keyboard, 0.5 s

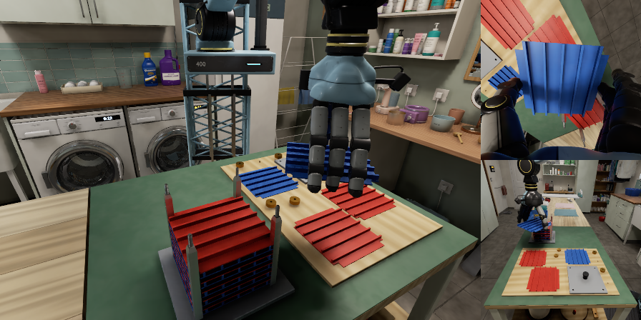R 163 199 425, 0 100 0, -19 0 -98, 144, tips 0 -85 176, 30 100 174, 0 82 178, -30 105 172. Base. Camera 413, 0 44 90, 100 -1 0

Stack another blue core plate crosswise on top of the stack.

> a114 r15 s38 e41 x14 index 0 -3 1 ring 0 -2 1
